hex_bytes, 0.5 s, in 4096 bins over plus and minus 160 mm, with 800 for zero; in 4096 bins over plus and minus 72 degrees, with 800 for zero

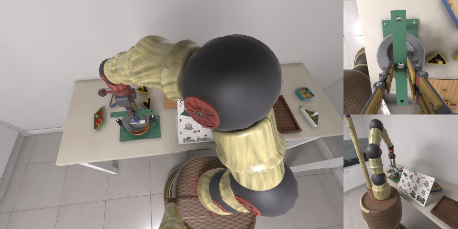R -194 644 349, -1 100 0, -11 0 99, 27. Camera 871, 0 89 46, 100 0 0

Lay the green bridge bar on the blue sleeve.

7F78069198057F3800FD1
